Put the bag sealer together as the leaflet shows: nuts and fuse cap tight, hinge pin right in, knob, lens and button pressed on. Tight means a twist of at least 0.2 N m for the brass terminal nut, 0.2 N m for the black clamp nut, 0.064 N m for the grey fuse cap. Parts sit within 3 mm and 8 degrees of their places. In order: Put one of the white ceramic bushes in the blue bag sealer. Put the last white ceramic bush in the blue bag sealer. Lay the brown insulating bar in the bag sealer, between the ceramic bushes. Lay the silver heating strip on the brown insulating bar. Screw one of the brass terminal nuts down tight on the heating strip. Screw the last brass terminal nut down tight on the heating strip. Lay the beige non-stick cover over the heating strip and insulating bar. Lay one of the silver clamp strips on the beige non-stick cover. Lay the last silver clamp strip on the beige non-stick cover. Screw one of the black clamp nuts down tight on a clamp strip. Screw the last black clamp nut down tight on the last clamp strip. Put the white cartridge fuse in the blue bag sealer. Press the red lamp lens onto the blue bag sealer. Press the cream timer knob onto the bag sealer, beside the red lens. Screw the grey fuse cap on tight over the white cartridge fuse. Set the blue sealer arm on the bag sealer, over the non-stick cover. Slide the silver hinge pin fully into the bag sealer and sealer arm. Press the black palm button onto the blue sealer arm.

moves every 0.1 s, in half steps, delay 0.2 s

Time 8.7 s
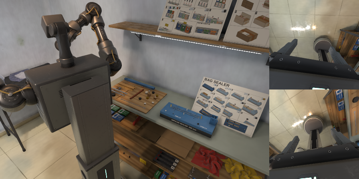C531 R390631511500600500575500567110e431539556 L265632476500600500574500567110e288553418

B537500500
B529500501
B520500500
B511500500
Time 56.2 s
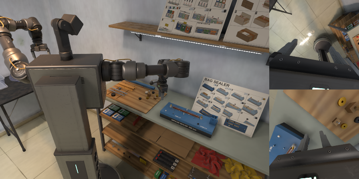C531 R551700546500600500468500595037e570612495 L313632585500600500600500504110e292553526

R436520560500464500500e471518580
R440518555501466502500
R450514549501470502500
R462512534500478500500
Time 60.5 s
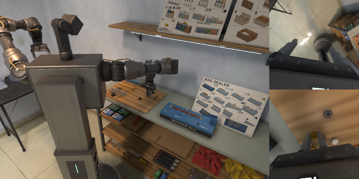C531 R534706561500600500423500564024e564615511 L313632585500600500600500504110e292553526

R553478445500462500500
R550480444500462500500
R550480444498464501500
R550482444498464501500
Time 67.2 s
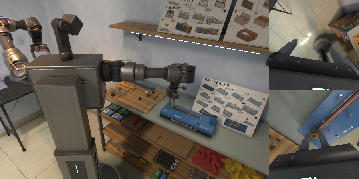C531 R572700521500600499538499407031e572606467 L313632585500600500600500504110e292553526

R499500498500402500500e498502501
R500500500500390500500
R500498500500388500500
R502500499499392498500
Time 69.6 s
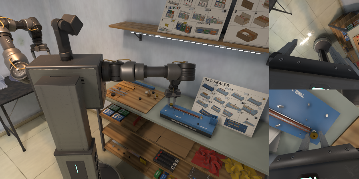C531 R572700521500600500404500472031e572603467 L313632585500600500600500504110e292553526

R500500500500390500500e502502499
R500500500500390500500
R500500500500414500500
R500500500500456500500
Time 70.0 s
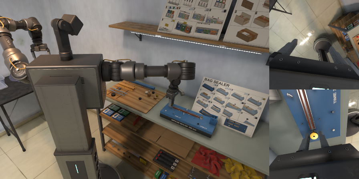C531 R572700521500600500455500411031e572603467 L313632585500600500600500504110e292553526

hold
hold
hold
R499500498500500500487
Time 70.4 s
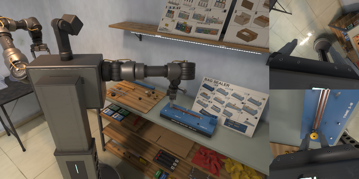C531 R572700521500600500483500401031e572603467 L313632585500600500600500504110e292553526

hold
hold
hold
R500500500500526500500
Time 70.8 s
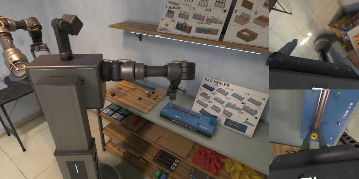C531 R572700521500600500483500401025e572603467 L313632585500600500600500504110e292553526

R500500500500568500493
R500500500500600500504
R500500500500608500500
R500500500500610500500e501508497
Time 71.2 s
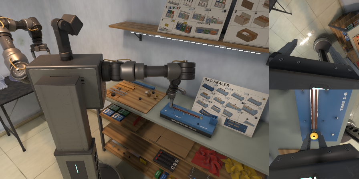C531 R572700521500600500443500418023e572603467 L313632585500600500600500504110e292553526

R500500500500610500500
R500498500500610500500
R500498500500610500500
R500498500500610500500
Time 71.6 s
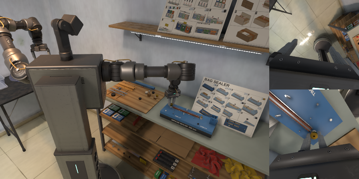C531 R572700521500600500401500485023e572603467 L313632585500600500600500504110e292553526

R500498500500610500500e502506496
R500498500500610500500
R500498500500610500500
R500498500500612500500
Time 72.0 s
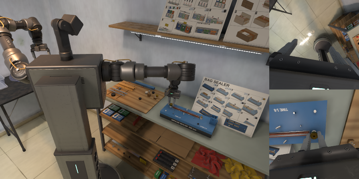C531 R572700521500600500428500570023e572604467 L313632585500600500600500504110e292553526

R500498500500610500500
R500498500500610500500e502508496
R500498500500610500500
R500498500500610500500
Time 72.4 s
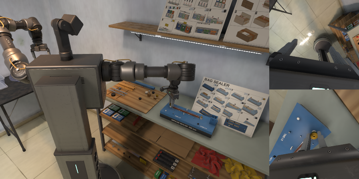C531 R572700521500600500492500600023e572605467 L313632585500600500600500504110e292553526

R500498500500610500500
R500498500500610500500
R500498500500610500500
R500498500500610500500e501508497
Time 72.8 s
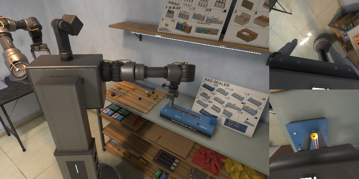C531 R572700521500600500568500574023e572605467 L313632585500600500600500504110e293553526

R500498500500612500500
R500498500500610500500
R500498500500610500500
R500498500500610500500
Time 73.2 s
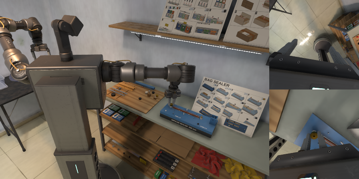C531 R572700521500600499600500491023e572606466 L313632585500600500600500504110e293553526

R500498500500610500500e501506497 Le498500501
R500498500500610500500
R500498500500610500500
R500498500500588500500
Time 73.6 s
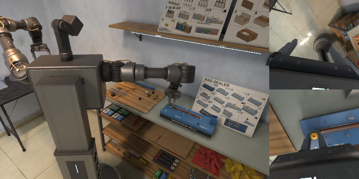C531 R572700521500600500569500428023e572606466 L313632585500600500600500504110e293553526

R500498500500542500500
hold
hold
R500498500500500500510
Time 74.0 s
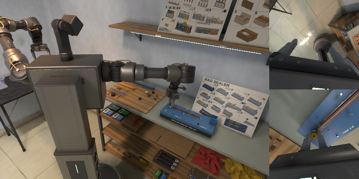C531 R572700521500600500536500407023e572606466 L313632585500600500600500504110e292553526

R500498500500500500507
hold
hold
hold
hold
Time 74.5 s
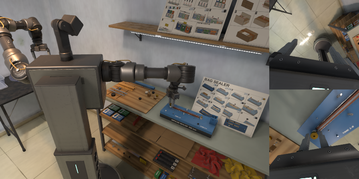C531 R572700521500600500536500407030e572606466 L313632585500600500600500504110e292553526

R500500500500494500500
R500500500500456500500
R500500500500414500500e500504500 Le498500501
R499500498500394500500
R500500500500390500500
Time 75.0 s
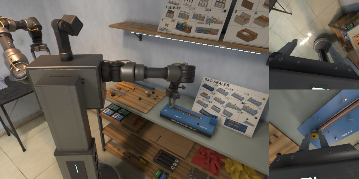C531 R572700521499600500564500423030e572607466 L313632585500600500600500504110e292553526

R499500498500390500500
R500498500500388500500
R500500500500390500500e500502500 Le500498500
R501500502502390499500
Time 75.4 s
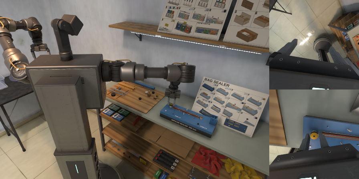C531 R572700521500600499600500494030e572605466 L313632585500600500600500504110e292553526

R500500500502388499500
R499500498499388498500
R500498500500390500500
R498498501500390500500e499500503
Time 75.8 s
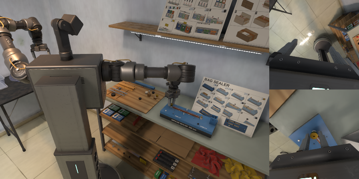C531 R572700521500600500565500576030e572605466 L313632584500600500600500504110e292553526

R500500500500390500500
R500500500500390500500
R500500500500390500500
R500500500502388499500e501502497
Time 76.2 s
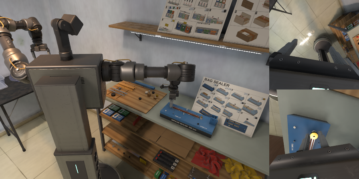C531 R572700521500600500499500600030e572604467 L313632585500600500600500504110e292553526

R500500500502390499500
R500500500500392500500
R499500498500390500500
R500500500500390500500
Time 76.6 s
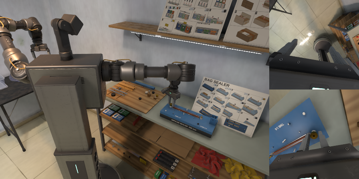C531 R572700521500600500419500559030e572604467 L313632584500600500600500504110e292553526

R500498500500390500500e502502499
R500498500500390500500
R500500500502390499500
R499500498500390500500
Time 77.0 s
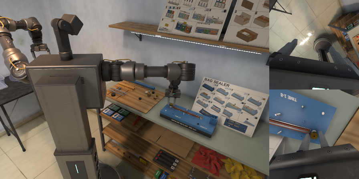C531 R572700521500600500400500491030e572604467 L313632585500600500600500504110e292553526

R499500498500390500500
R500500500500390500500e502502499
R500500500500390500500
R500500500500398500500
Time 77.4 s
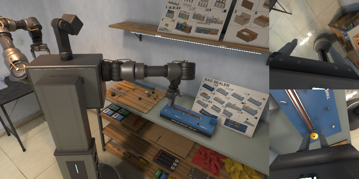C531 R572700521500600500439500421030e572603467 L313632585500600500600500504110e292553526

R500500500500436500500
hold
hold
R499500498500500500500
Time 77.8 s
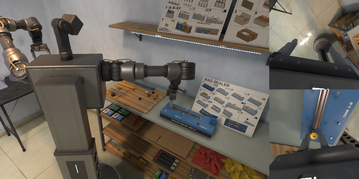C531 R572700521500600500483500401030e572603467 L313632585500600500600500504110e292553526

R499500498500500500488
hold
hold
hold
R500500500500524500500
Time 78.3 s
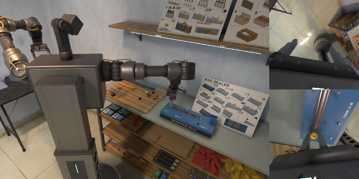C531 R572700521500600500483500401025e572603467 L313632585500600500600500504110e292553526

R500500500500568500493
R500500500500600500504
R500500500500610500500e501506497
R500500500500610500500
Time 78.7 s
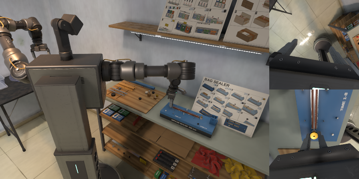C531 R572700521500600500444500417025e572602467 L313632585500600500600500504110e292553526

R500500500500610500500
R500500500500610500500
R500500500500610500500e501506497
R500500500500610500500
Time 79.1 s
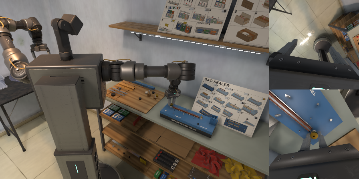C531 R572700521500600500400500495025e572603467 L313632585500600500600500504110e292553526

R500498500500610500500
R499498498500610500500
R499498498500608500504
R499498498500610500500e502508499
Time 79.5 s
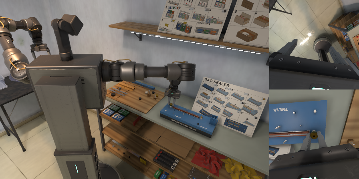C531 R572700521500600500422500562023e572604467 L313632585500600500600500504110e292553526

R499498498500610500500
R497498499500610500500
R497498499500610500500
R498498501500610500500
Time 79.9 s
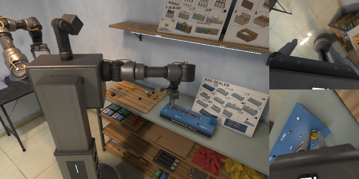C531 R572700521501600500492500600023e572605467 L313632585500600500600500504110e292553526

R498498501501612502500e502504496
R498498501501610502500
R498498501500610500500
R498498501500610500500
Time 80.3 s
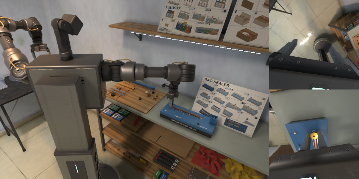C531 R572700521500600500567500574023e572605466 L313632585500600500600500504110e292553526

R498498501500612500500e502506499
R498498501500612500500
R500498500500610500500
R500498500500608500500
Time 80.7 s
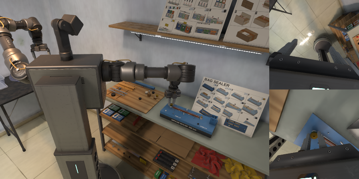C531 R572700521500600499600500501023e572606466 L313632585500600500600500504110e292553526

R500498500500612500500e500508496 Le498500501
R500498500500612500500
R501498502500610500500
R500498500500586500500
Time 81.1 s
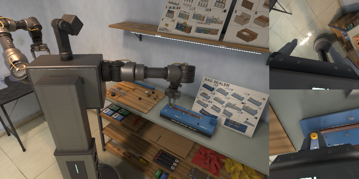C531 R572700521500600499569500428023e572607466 L313632585500600500600500504110e292553526

R500498500502542499500
hold
hold
R500498500500500500500
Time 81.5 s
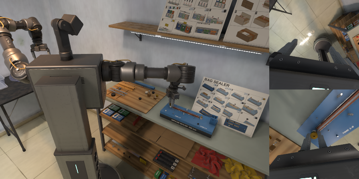C531 R571700521500600500536500407023e572607466 L313632585500600500600500504110e292553526

hold
R500498500500500500510
R500498500500500500508
hold
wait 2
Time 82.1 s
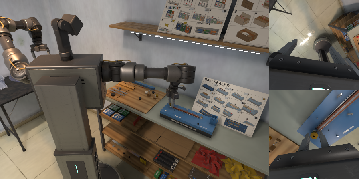C531 R572700521500600500536500407033e572607466 L313632585500600500600500504110e292553526

hold
R500500500500476500500
R500500500500436500500
R500500500500406500500
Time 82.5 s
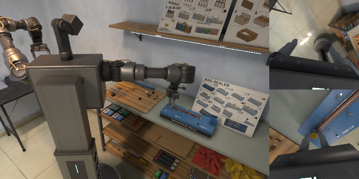C531 R572700521500600500542500409031e572606466 L313632585500600500600500504110e292553526

R500500500500396500500e499502503
R500500500500394500500
R500500500500394500500
R500500500500396500500
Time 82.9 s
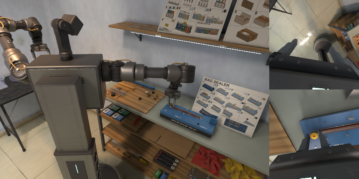C531 R572700521500600500592500461031e572606466 L313632585500600500600500504110e292554526

R500500500500396500500
R500498500500394500500e499502498 Le498500501
R500500500500394500500
R500500500502396499500
